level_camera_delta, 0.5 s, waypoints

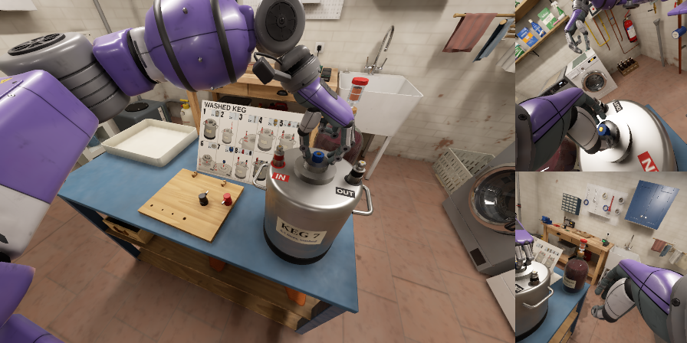R 405 132 138, -25 93 26, 21 -21 95, 20, tips 15 29 125, 24 64 125, 6 64 125, -10 40 66. L 125 210 282, 1 100 1, -96 1 28, 32, tips 19 -25 124, 24 -73 125, 5 -71 125, -10 -42 60. Base. Head 18 43. Camera 524, 0 68 74, 100 0 0

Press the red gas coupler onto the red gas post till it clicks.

R499500500500500500499t500500500i500500500m500501500r500500500 L483471510499499500507t497506500i500499500m501498500r500501506 B500500500
